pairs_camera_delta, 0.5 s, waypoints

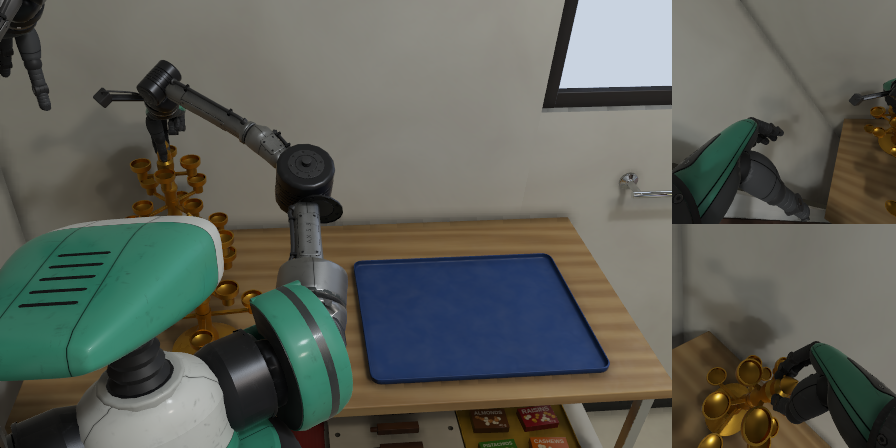R -358 -150 1344, -1 81 59, -27 -57 78, 19, tips 15 29 124, 25 62 125, 7 65 125, -10 43 56, -22 42 51. L -445 -196 919, -10 76 64, 75 48 -46, 96, tips 15 12 123, 21 -106 124, 4 -106 125, -13 -107 122, -28 -104 102. Base. Camera 967, 1 -81 -58

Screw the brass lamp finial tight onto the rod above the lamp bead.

R: position x=+0 y=+1 z=-1 rotation rx=-0.1 ry=+28.9 rz=+20.4 grip=-15 thumb thumb_x=+0 thumb_y=+8 thumb_z=-2 index index_x=+0 index_y=-3 index_z=+0 middle middle_x=-1 middle_y=-6 middle_z=-2 ring ring_x=+0 ring_y=+0 ring_z=+0 little little_x=+0 little_y=+0 little_z=+0 | L: position x=+1 y=+0 z=+0 rotation rx=+0.0 ry=+0.0 rz=+0.0 | base forward=+0 left=+0 turn_left=+0.0
